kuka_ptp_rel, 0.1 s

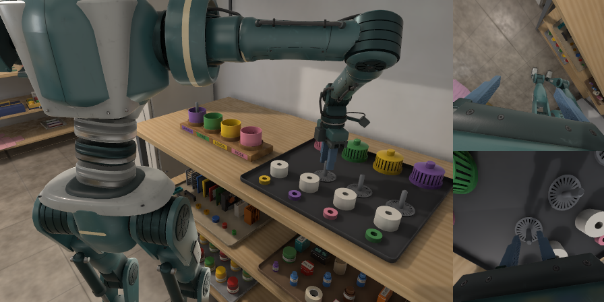R joints 78 102 -111 104 -96 57 -102, 256 -538 55, 0 0 -100, -96 -29 0, 34. L joints -21 116 22 137 -74 72 -126, 302 284 257, 0 0 -100, 0 -100 0, 110. Torso joints 471. Base. Camera -576 -379 502, 88 16 -45, 16 -99 -2

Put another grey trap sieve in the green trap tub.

R: PTP_REL {A1 -0.07, A2 -0.08, A3 -0.12, A4 -0.08, A5 -0.02, A6 -0.21, A7 0.02}
L: PTP_REL {A1 0.06, A2 -0.04, A3 -0.02, A4 0.03, A5 -0.01, A6 0.03, A7 0.01}
